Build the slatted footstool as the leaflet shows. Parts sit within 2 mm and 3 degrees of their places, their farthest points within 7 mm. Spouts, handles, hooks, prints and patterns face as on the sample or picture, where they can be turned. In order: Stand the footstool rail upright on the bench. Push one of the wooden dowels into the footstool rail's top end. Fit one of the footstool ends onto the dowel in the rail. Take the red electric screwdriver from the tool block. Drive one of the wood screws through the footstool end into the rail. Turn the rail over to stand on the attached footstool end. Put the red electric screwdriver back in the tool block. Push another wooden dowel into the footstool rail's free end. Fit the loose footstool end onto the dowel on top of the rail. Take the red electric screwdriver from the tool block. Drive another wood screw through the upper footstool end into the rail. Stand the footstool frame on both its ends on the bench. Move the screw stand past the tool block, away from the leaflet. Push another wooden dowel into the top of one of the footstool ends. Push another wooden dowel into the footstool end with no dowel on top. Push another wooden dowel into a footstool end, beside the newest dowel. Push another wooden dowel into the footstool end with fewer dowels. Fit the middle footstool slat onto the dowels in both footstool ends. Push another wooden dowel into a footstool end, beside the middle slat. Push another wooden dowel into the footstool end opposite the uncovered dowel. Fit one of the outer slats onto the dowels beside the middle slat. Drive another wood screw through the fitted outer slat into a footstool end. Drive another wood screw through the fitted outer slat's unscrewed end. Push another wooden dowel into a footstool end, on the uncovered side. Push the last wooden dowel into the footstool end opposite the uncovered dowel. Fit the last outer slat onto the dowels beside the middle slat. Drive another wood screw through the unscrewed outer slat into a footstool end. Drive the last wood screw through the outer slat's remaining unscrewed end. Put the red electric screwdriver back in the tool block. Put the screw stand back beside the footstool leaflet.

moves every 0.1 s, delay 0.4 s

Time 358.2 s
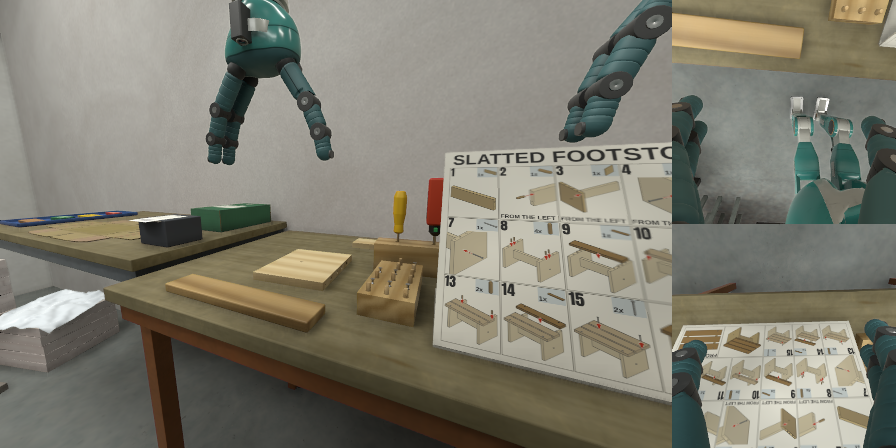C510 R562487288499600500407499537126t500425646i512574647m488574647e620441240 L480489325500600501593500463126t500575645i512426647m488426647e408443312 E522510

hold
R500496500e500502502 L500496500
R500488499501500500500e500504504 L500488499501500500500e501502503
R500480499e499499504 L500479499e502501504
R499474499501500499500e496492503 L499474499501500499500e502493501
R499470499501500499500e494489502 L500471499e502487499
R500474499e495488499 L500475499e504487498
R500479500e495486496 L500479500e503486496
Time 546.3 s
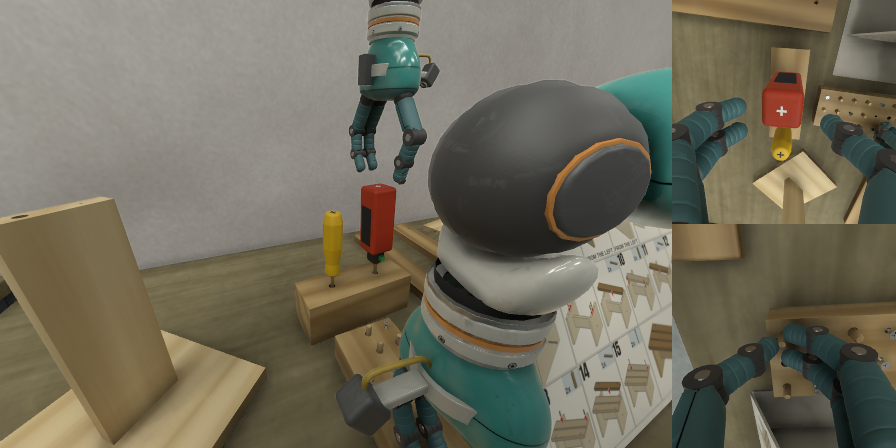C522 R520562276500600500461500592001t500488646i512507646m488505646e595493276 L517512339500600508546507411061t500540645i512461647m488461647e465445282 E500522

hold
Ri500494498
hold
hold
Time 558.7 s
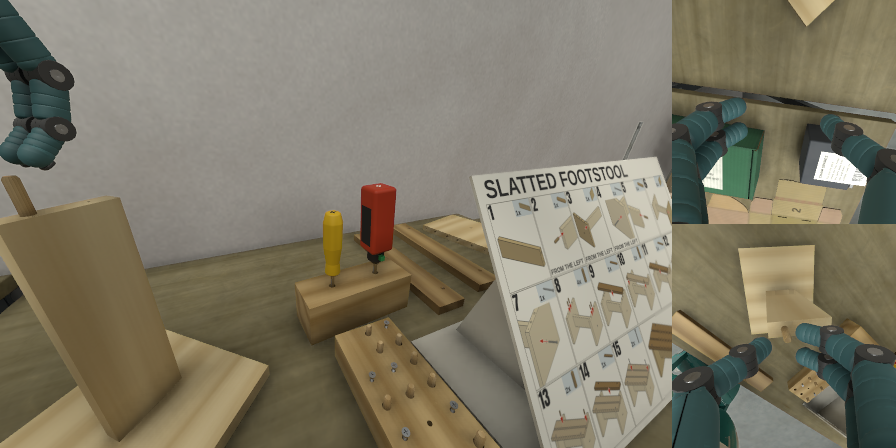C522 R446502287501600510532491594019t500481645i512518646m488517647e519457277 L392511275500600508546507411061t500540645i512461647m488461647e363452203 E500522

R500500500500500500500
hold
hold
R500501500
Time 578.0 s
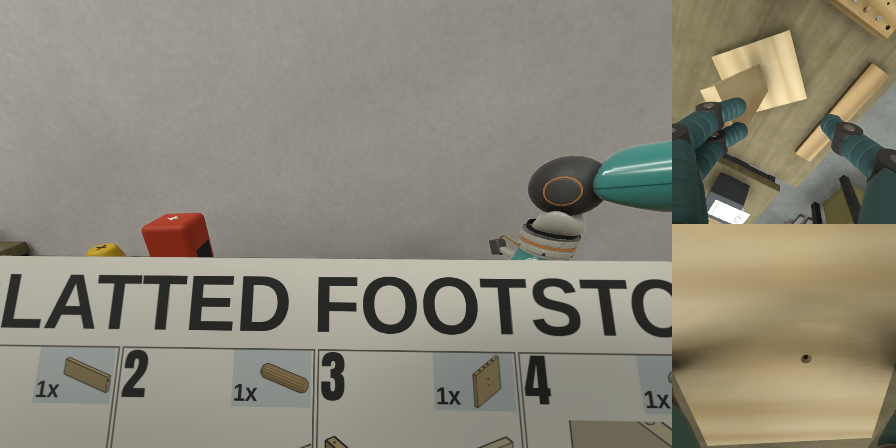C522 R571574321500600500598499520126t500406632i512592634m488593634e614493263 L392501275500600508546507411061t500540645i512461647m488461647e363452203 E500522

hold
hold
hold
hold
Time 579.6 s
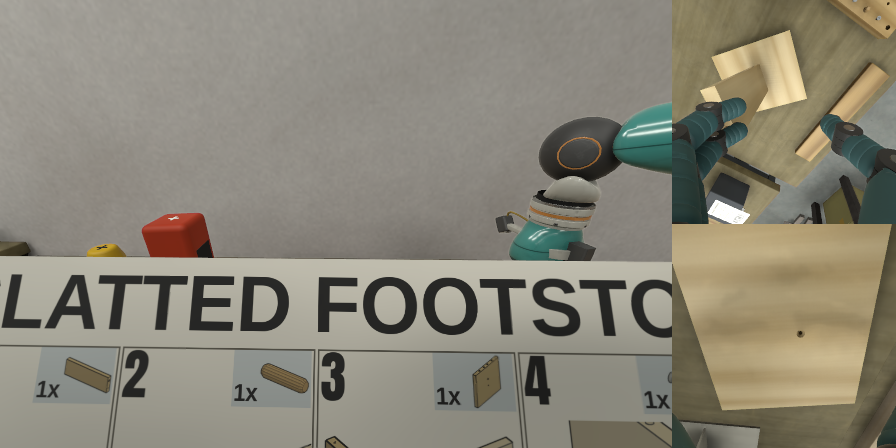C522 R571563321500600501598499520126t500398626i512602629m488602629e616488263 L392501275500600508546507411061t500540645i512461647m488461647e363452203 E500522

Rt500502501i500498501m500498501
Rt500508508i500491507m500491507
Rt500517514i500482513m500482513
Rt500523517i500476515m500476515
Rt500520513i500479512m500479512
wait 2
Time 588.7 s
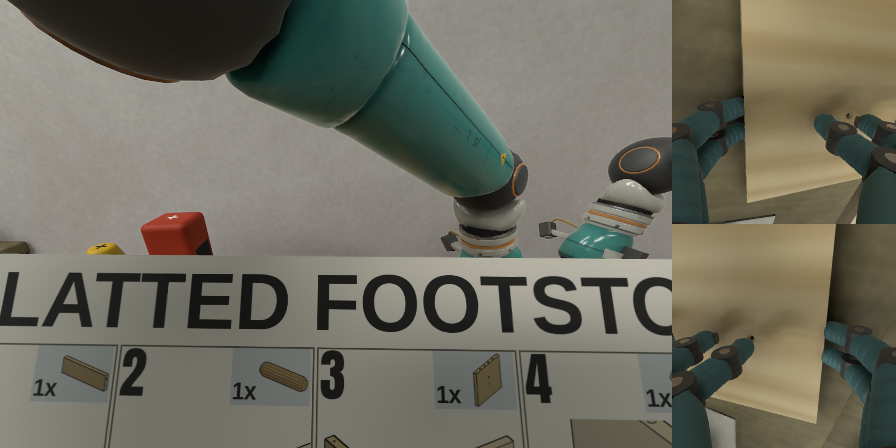C522 R585566324472596494594529519055t500466645i512538647m488538647e620492257 L558568319528596506594471520055t500534645i512463647m488462647e487483273 E500522

R469461503i500465490 L500455504i500533491
R469460503m500468490 L500455505i500533490m500536489
R470459503 L500455505i500533490m500536489
R471459503 L500454505
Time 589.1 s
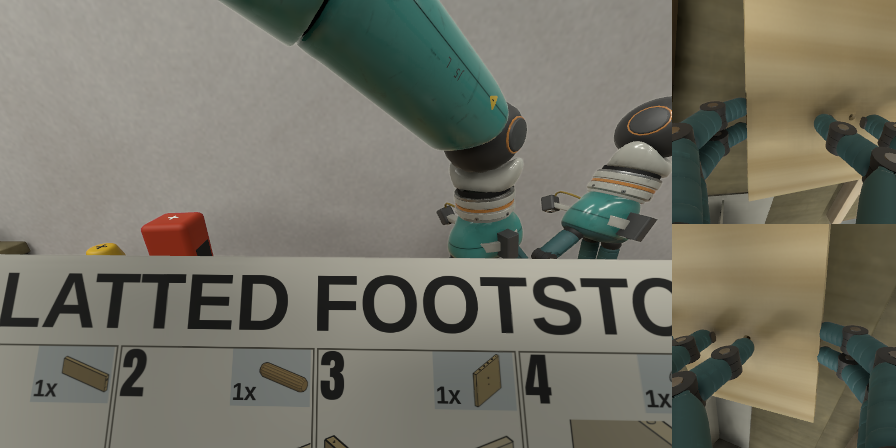C522 R582554325472596494594529518051t500466645i512535646m488534647e622487257 L554555320528596506594471520053t500534645i512465647m488464647e482472278 E500522

R471459504i500467490m500470491 L500453505m500535489
R471460504 L500454504
R471459504m500472491 L500454505
R472459503500498504500i500469490m500473492 L500454505
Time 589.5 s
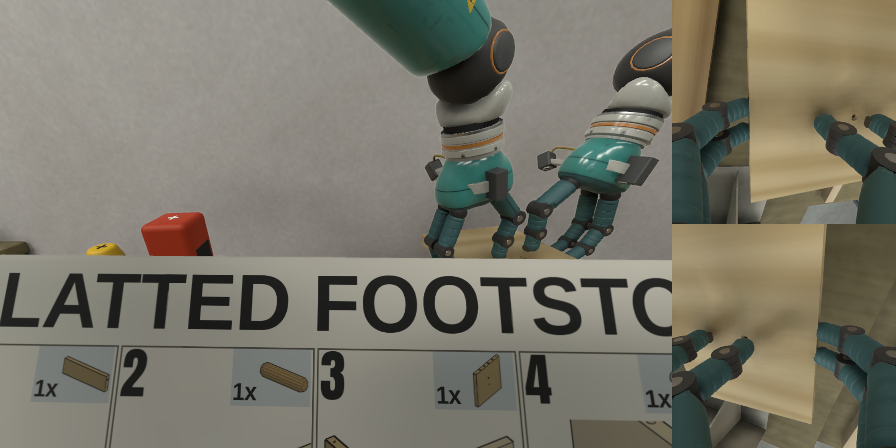C522 R577536328472596494594529518049t500466645i512532646m488532646e621481260 L548538322529596506594471520050t500534646i512467646m488466647e473457282 E500522

R472458503i500470490 L499454505
R472458503i500471491 L499454504502500496500i500528491
R472458504m500475493 L499454504i500526492m500530490
R475463503i500472491 L501459504
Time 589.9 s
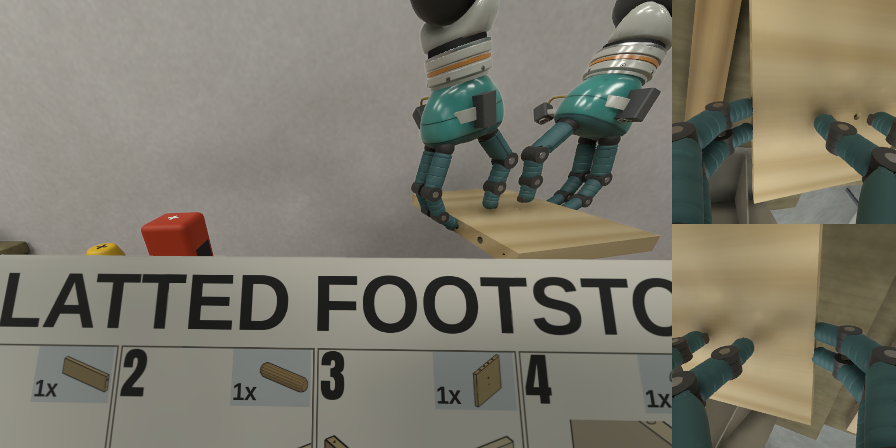C522 R572519330471596494594529518047t500466645i512531646m488530646e618474264 L542521324529596506593470520048t500534646i512469646m488469646e466446282 E500522

R477471502i500473492m500476494 L503467504i500524493m500528491
R480482501i500474492m500477494 L506478501i500523493
R484491499i500474493 L510487500m500527492
Ri500475493m500478494 Li500522494m500526492
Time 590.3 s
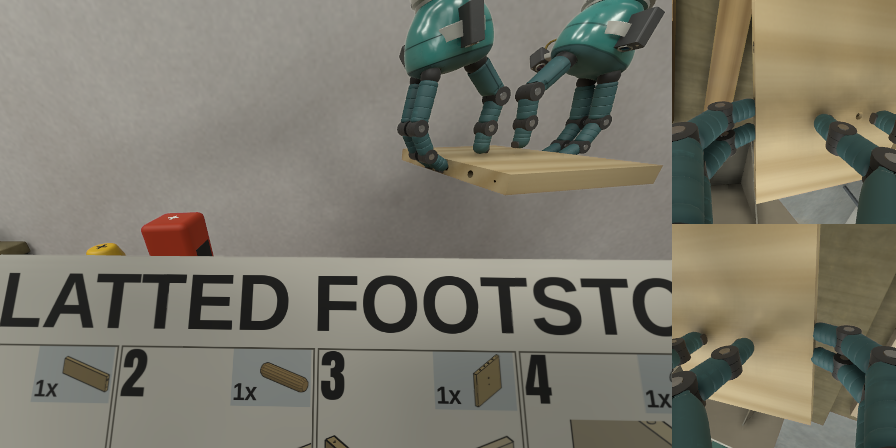C522 R567502332471596495594529518046t500466645i512530646m488530646e613467268 L536503326529595507593470520046t500534646i512471646m488471646e460436281 E500522

Rm500479495 Li500521494m500525492
Ri500476494 Li500520494m500525493
Ri500477494m500480495 Li500519495m500524493
Rm500480495 B500501501
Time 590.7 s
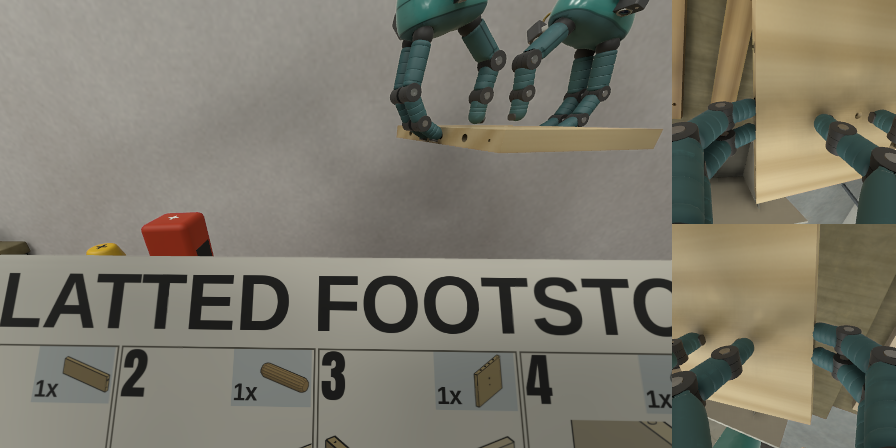C522 R565496333471595494594530518046t500466645i512530646m488530646e610463271 L534496327529595507593470520046t500534646i512471646m488471646e457433280 E500522

Ri500477494m500480495 Li500518495m500523494 B499503503
Rm500481495 Lm500522494 B499507506
Ri500478494 Li500517496 B498510509
Rm500482496 Li500517496m500522494 B497514512
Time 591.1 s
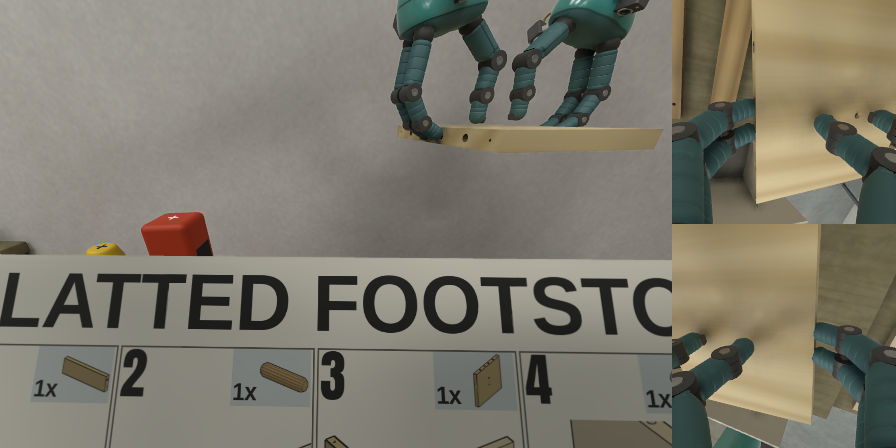C522 R565496333471595494594530518047t500466645i512531646m488530646e610463271 L535496327529595507593470520046t500534646i512471646m488470646e457433280 E500522

Ri500479495 Li500517496m500522494 B497517514
Ri500479495m500482496 Li500516496m500521495 B497519517
Ri500479495m500482496 B496522520
Ri500479495m500483496 L510497500m500521495 B495525522
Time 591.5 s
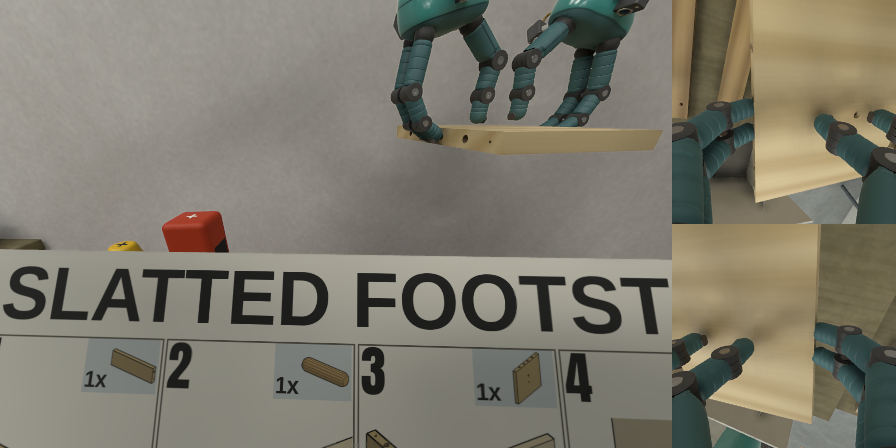C522 R565496333471595494594530519047t500466645i512531646m488531646e611463270 L535496327529595507593470520047t500534646i512470646m488469646e458433280 E500522

Ri500480495 Li500516497 B494528524
B494530527
Ri500480495m500483496 B493532529
Ri500480495m500483496 Lm500522495 B493533530
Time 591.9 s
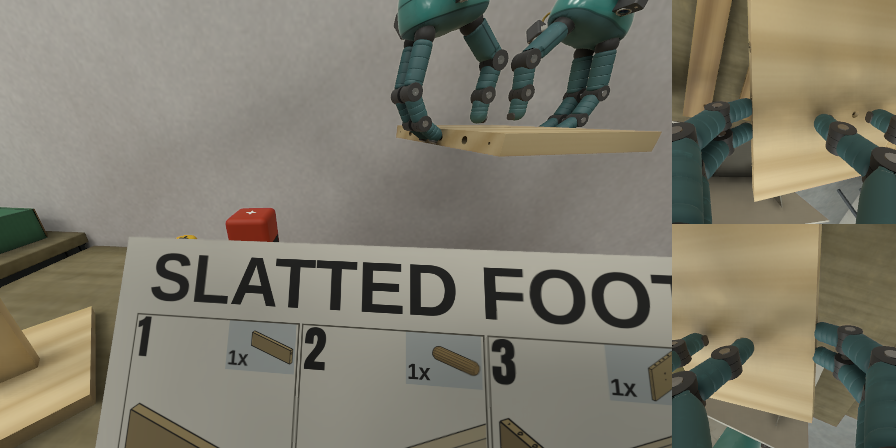C522 R565496333470595494593530519048t500466645i512531646m488531647e612463270 L535496327530595507593470520049t500534646i512468646m488468647e459433280 E500522

Lm500522495 B493535531
Ri500481495m500484496 B493536533
Li500516497 B492537534
Lm500521495 B492539534
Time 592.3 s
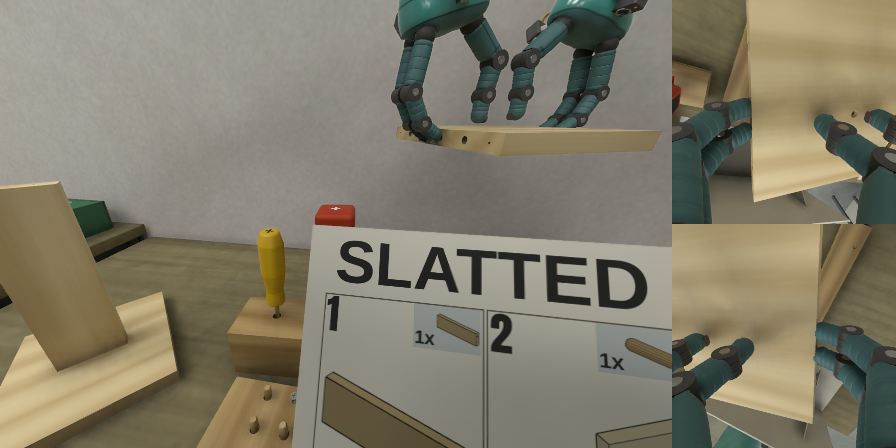C522 R565496333470595494593530519049t500466645i512532646m488532647e612463270 L535496327530595507593469520050t500534646i512467647m488467647e460433280 E500522

B492539534
B492539535
B492538535
Li500516496m500521494 B492538534
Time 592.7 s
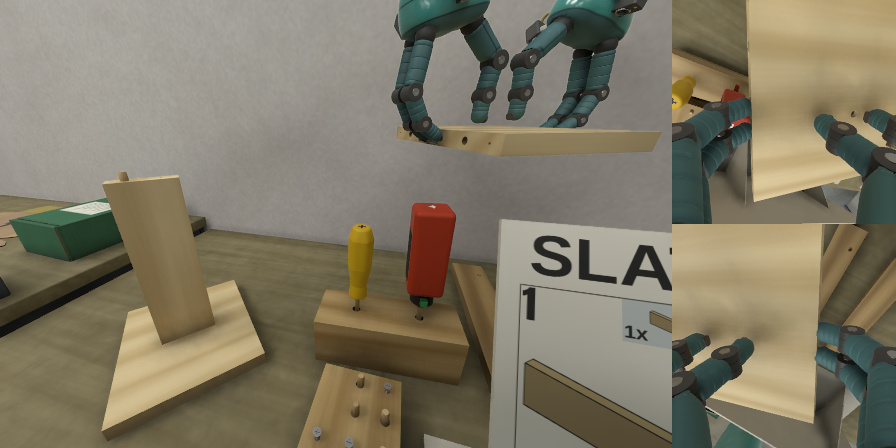C522 R565496333470595494593530519050t500466645i512533646m488533647e613463270 L535496327530595507593469520050t500534646i512467647m488467647e461433280 E500522

B492538534
B492537533
B492536532
B493534530
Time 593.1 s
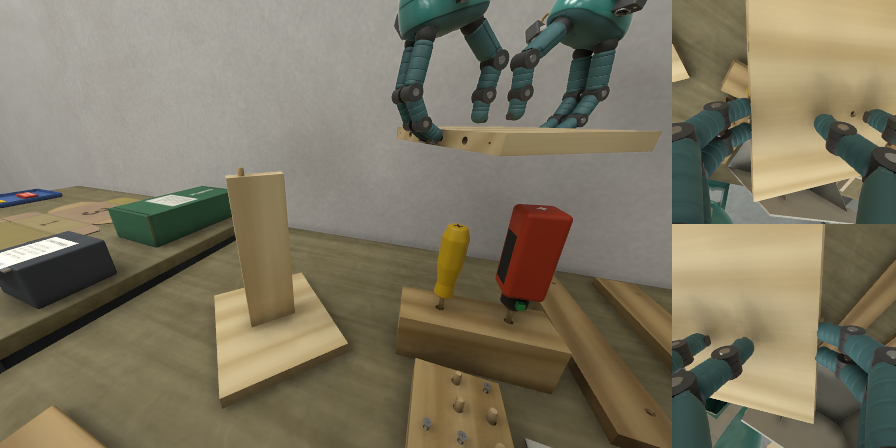C522 R565496333470595494593530519050t500466645i512533646m488533646e610463271 L535496327530595507593469520050t500534646i512467647m488467647e458433280 E500522

B494533529
Ri500480496 B494530527
Lm500522495 B494528525
B495525523
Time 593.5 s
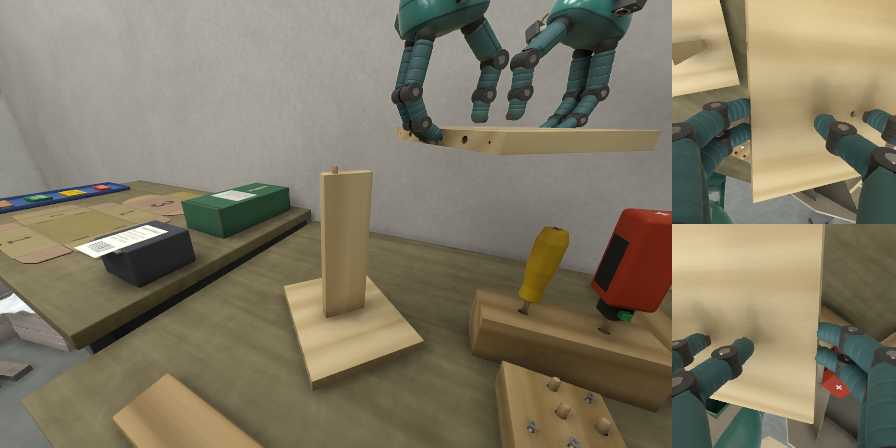C522 R564496333470595494593530519050t500466645i512533646m488533646e613463270 L535496327530595507593469520050t500534646i512467646m488467646e461433280 E500522

B496523521
R490499499 Li500516497 B496520518
B497517515
B497515513
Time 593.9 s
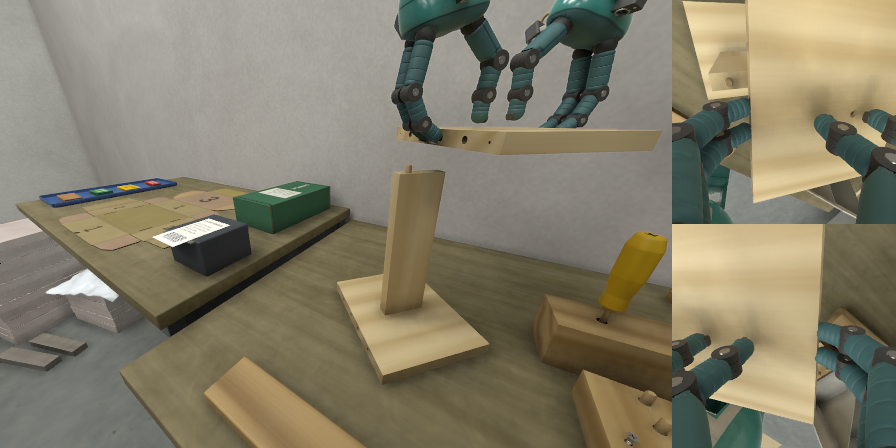C522 R564496333470595494593530519050t500466645i512533646m488533646e612463270 L535496327530595507593469520050t500534646i512467646m488467646e460433280 E500522

B498511510
Rm500482496 B498508507
Ri500479495
B500501501
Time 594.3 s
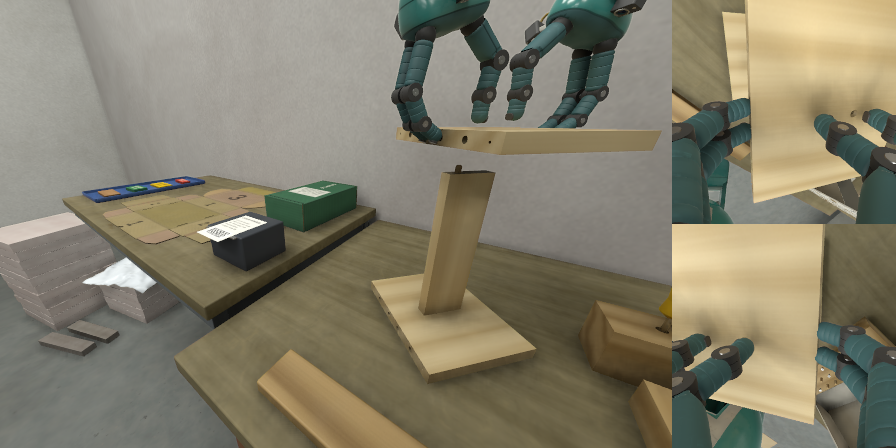C522 R564496333470595494593530519050t500466645i512533647m488533646e611463270 L535496327530595507593469520050t500534646i512467646m488467646e459433280 E500522

hold
hold
Lm500522496
hold
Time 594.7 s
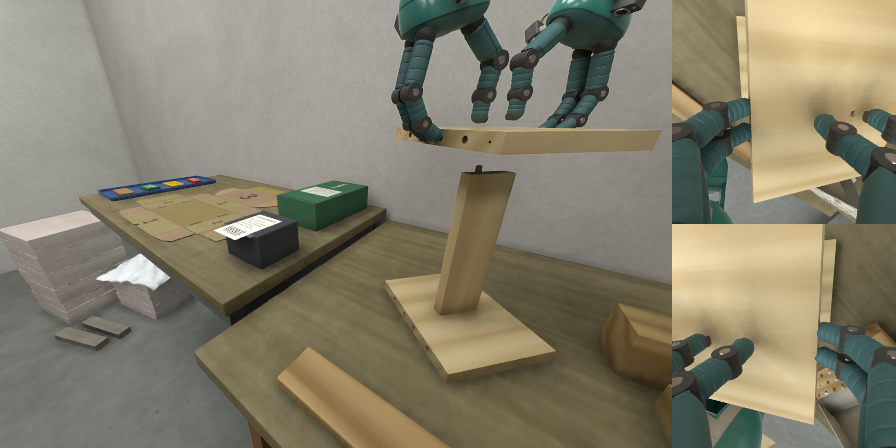C522 R564496333470595494593530519050t500466645i512533646m488533646e610463271 L535496327530595507593469520050t500534646i512467646m488467646e458433280 E500522

hold
hold
Lm500523495
R490498496501498502500 L510496498
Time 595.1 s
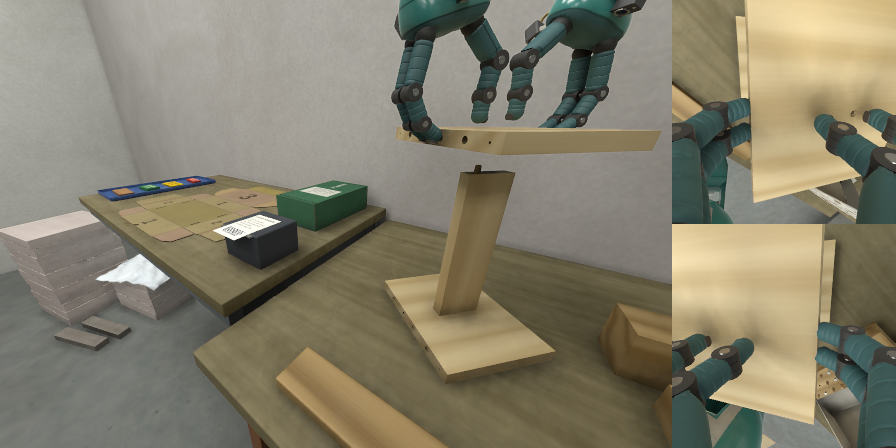C522 R564496333470595494593530519050t500466645i512533646m488533646e610463271 L535496327530595507593469520050t500534646i512467647m488466647e458433280 E500522

R490496494501498501500 L512495496502500496500
R490496495 L512495496
R489497497500498502500m500481496 Li500518496
Lm500524494
hold
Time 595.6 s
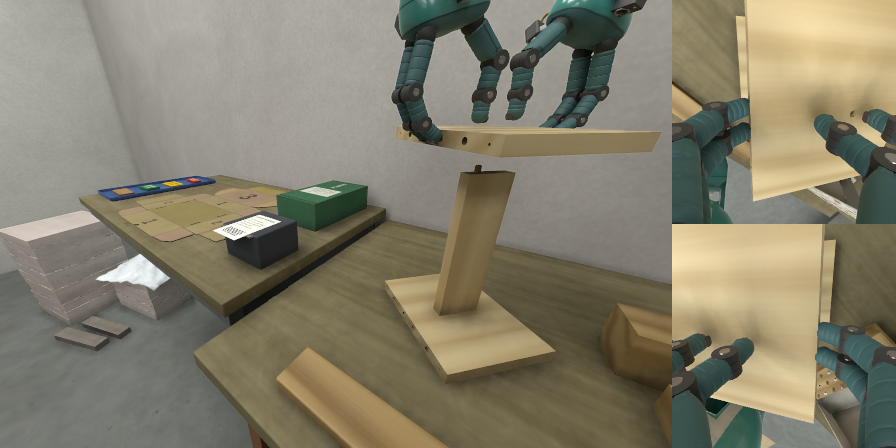C522 R564496333470595494593530519050t500466645i512533646m488533646e610463270 L535496327530595507593469520051t500534646i512466647m488466647e458433279 E500522

hold
Ri500478495 L510496500
R489501498 L511499501
R489505499 L512502501i500519496m500525493
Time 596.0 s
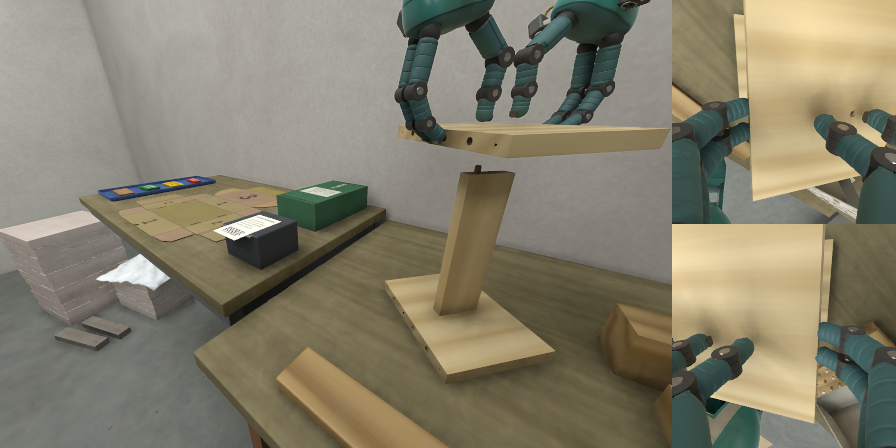C522 R565495332472596495594529520050t500466645i512534646m488534646e611463270 L536496326531595508593468520051t500534646i512466647m488466647e457432279 E500522

R489510501499498504500 L512505502500500497500
R489512502498498504500m500480496 L512508503
R489510502 L512507503500501497500
R488507500499499503500i500477495 L512504503500501498500
R488504499 L512501501i500520496m500526493
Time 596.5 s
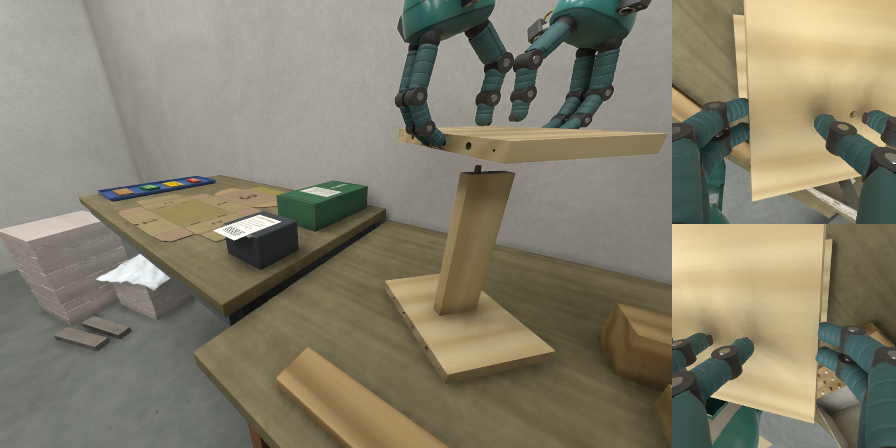C522 R565496332472596495594529520051t500466645i512534646m488534646e611463270 L536498326531595508593468520051t500534646i512466647m488466647e458433280 E500522

hold
Rm500479496 L511496500
Li500520495
Ri500476495 Li500521495
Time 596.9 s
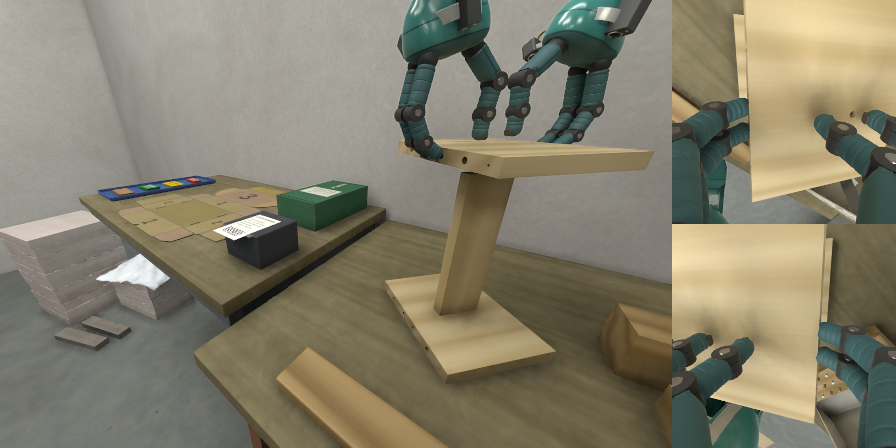C522 R566501334471595493594530519051t500466645i512534647m488534647e610466271 L537502328530595506593470520051t500534646i512466647m488465647e460437281 E500522

Lm500527493
R487500498499498504500m500478495 L511497499500500497500
R487501498 L511498499
R487502498499497504500i500475494 L511499500i500521495m500527492
R487502498m500477495 L511499500501500497500m500528492
R487502498i500474494 L511499500
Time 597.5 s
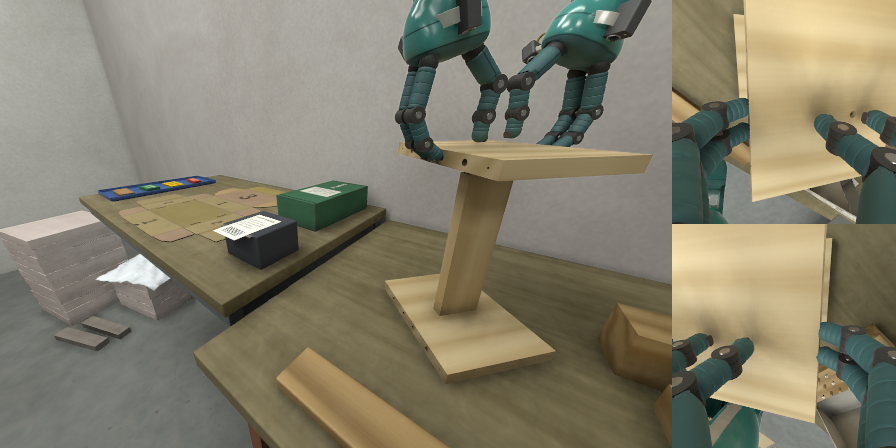C522 R566501334471595493594530518051t500466645i512535647m488535647e610466271 L537502328529595506593470520051t500534646i512466647m488466647e460437281 E500522

R486502498 L511499500i500521495
R486502498 L511500499
R487502498m500476494 L511500499i500522495
R487501498i500473493 L511499500
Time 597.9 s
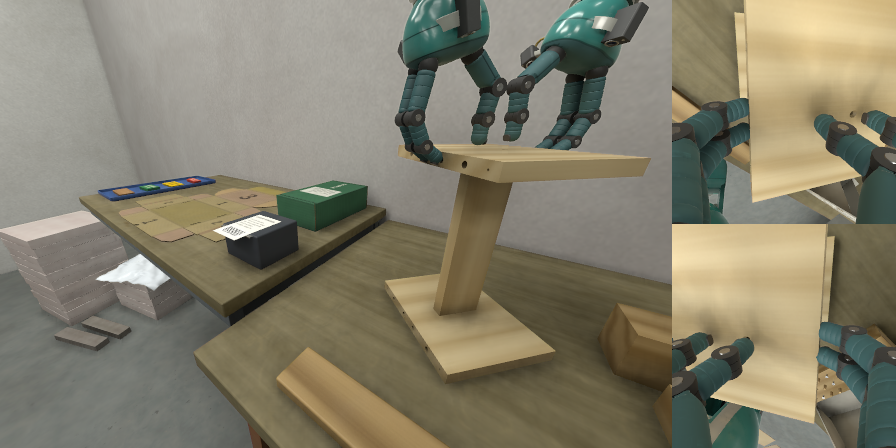C522 R566502334470595492593531519051t500466645i512535647m488535647e610467271 L537503328529596505593471521051t500534646i512466647m488466646e461438281 E500522

hold
Lm500528493
hold
hold
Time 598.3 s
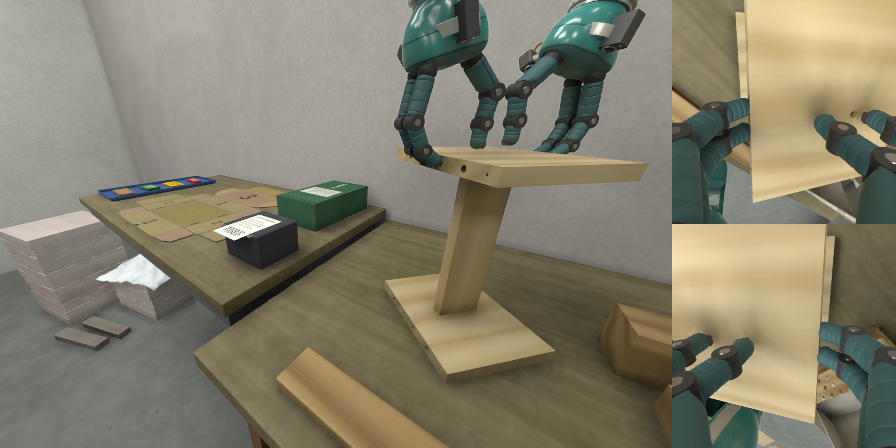C522 R566503334470595492593531519051t500466645i512535647m488534647e610467271 L537504328529596505593471521051t500534646i512466646m488466646e461438281 E500522

R486501498 L512499500
R487503498 L512501500
R487505498m500476494 L511503499
R487505499i500473494 L511503499
R486505499m500477495 L512504500i500521496
R486506498 L512504500
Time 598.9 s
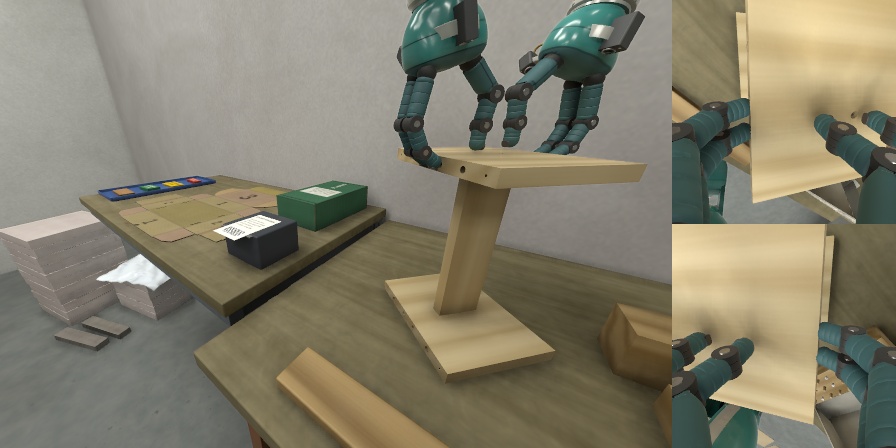C522 R566504334470595492593531519050t500466645i512534646m488533646e610467271 L537504328529596505593471521050t500534646i512467646m488467646e461438281 E500522

R486506498i500475494m500478496 L512504499
R487505499 L511504499i500520497
L511504500i500519497
Rm500479496 L512503500m500526494
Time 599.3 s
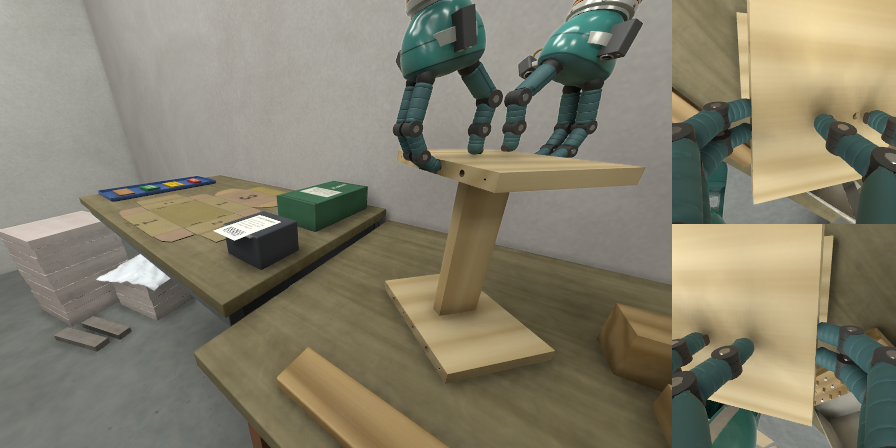C522 R566505334470595492593531519049t500466645i512532646m488532646e610468271 L537506328528596506593471521049t500534646i512468646m488467646e461439281 E500522

Ri500476495 Li500517497m500525494
Ri500477495m500480497 Li500517498m500524495
Li500516498
Rm500480497
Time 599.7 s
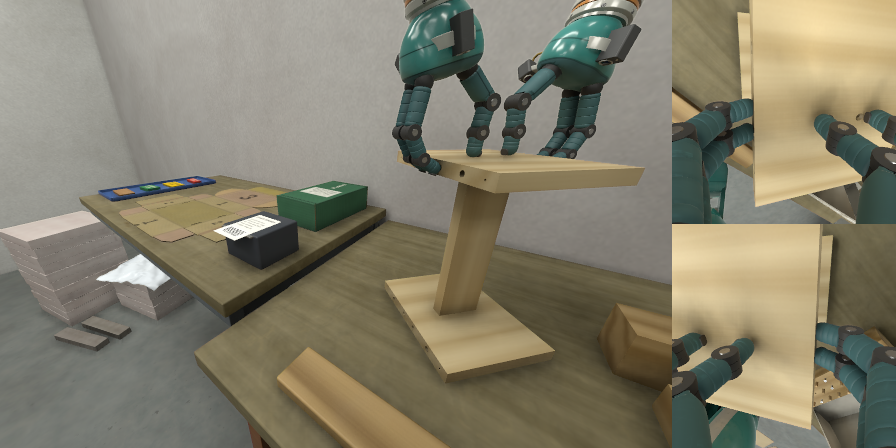C522 R566506334470595492593531519048t500466645i512531646m488531646e610469271 L536506328528596506593471521048t500534646i512469646m488469646e460439282 E500522

Ri500478496m500480497 Li500516498m500524495
R486503498m500481496 L512503500i500516498m500524495
R487505498m500481496 L512504499m500523495
R487506499 L511506499i500515498
R487506499i500478496 L511506500
R487506499m500481496 L511506500
R487507498i500479496 L512507500i500515498
Rm500482496 L511507500i500515498m500523496
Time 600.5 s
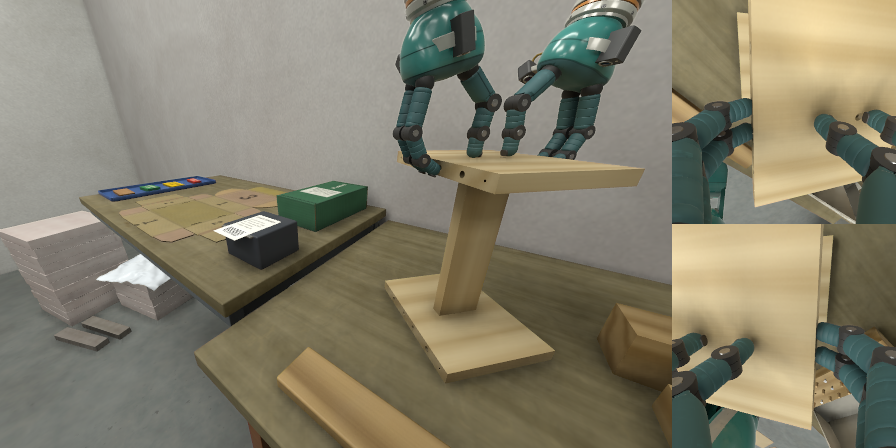C522 R566507334470595493593531519049t500466645i512532646m488532647e610469271 L536507328529596506593471521049t500534646i512468646m488468646e461439282 E500522

R487506499 L511507500m500522496
hold
R487506498i500480496
Ri500480497m500483496
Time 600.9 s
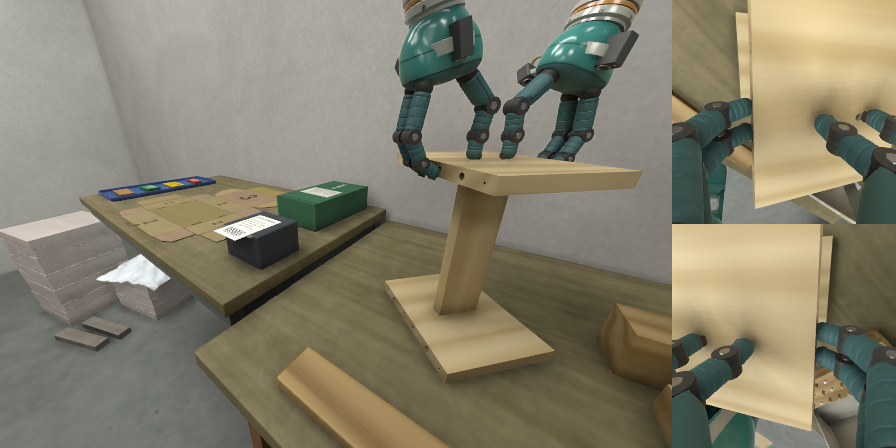C522 R566507334470595493593530519049t500466645i512532646m488532647e611469271 L537507328529595506593470521049t500534645i512468647m488468646e460440282 E500522

L511506499
Li500515498
Ri500480496 Li500515497m500522496
Li500514497
R489505499 L510506499m500521496
R490505499 L509505499t500499501
R491504499t500500501i500480496m500483497 L507504499
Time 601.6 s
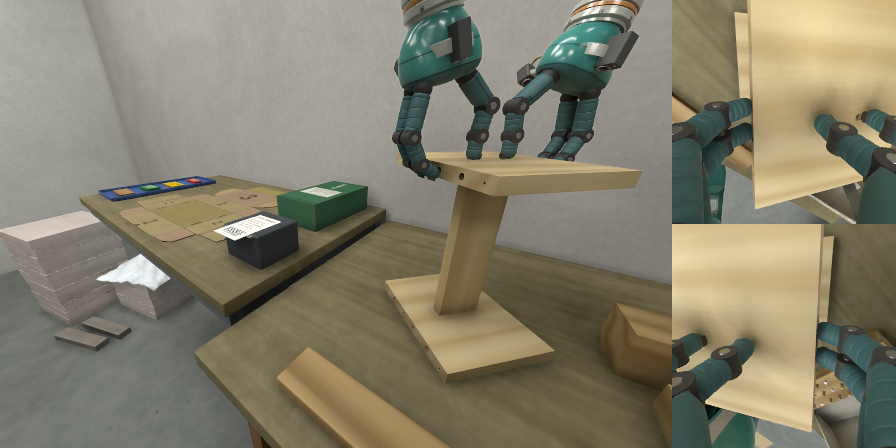C522 R566508334470595493593531519050t500466645i512533647m488533646e611469271 L536507328530595506593469521050t500534645i512467647m488468647e460440282 E500522

R493503500 L506504498t500499501
R495502500m500484497 L504503498
R496502500i500482496 L503502498m500519496
R497502500m500487497 L502502498t500497500i500511498
R497501500t500503500i500485497m500489498 L501502498t500496500i500509498m500516496
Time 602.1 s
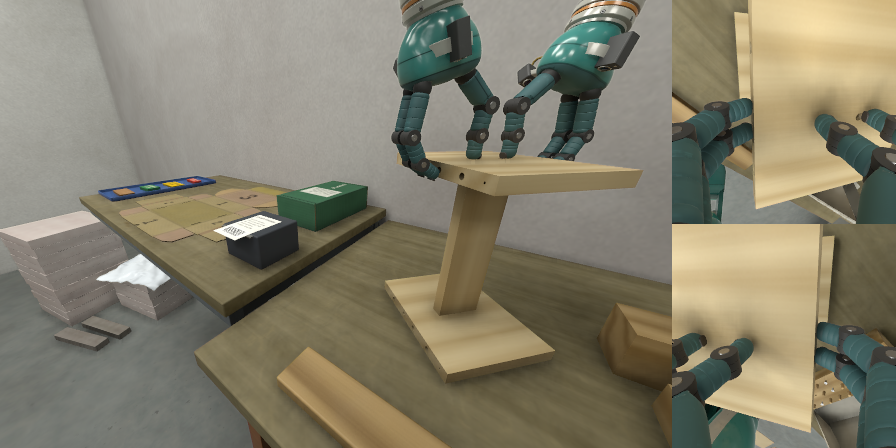C522 R566508334469595492593532519049t500465645i512532647m488532646e611470271 L536507328530595506593469521050t500535646i512468646m488468647e459439282 E500522

R498501500t500503499i500487497 L501502498m500514496
R498501500t500503499i500489497m500492499 L501501499t500495499i500506498
R498501500t500503499i500491497m500494499 L501501499i500505499m500511497
Ri500493497m500496499 Lt500495499i500503500m500509498
